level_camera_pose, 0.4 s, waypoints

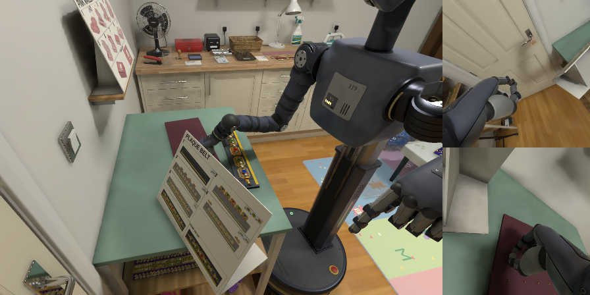R -55 686 764, 0 100 0, -100 0 -3, 0, tips 15 36 124, 16 58 126, 6 44 70, -10 40 62, -21 40 56. L 275 305 206, 0 100 0, 93 0 37, 0, tips 33 -78 94, 28 -110 121, 5 -40 64, -10 -38 59, -22 -37 55. Base. Camera 718, 2 62 78, 100 -3 0
R486671441500600500400500497000t500500500i500500500m500500500r500500500l500500500 L569576302500600500593500537000t500500500i500500500m500500500r500500500l500500500 B500500500

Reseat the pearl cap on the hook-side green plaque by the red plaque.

R498663445500600500400500497000t501511497i502488496m500500495r500501496l500501497 Li500501500l500500501
